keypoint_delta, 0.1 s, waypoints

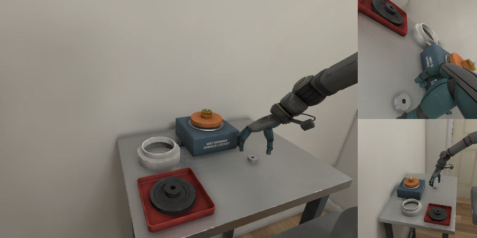R 235 328 518, 0 100 -1, -97 0 25, 65, tips 12 0 105, 18 77 105, 4 78 105. Base. Camera 374, 1 41 91, 100 -2 0

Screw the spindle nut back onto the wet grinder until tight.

R499529501468500509533500491t500516499i500480500m500480500 B500500500
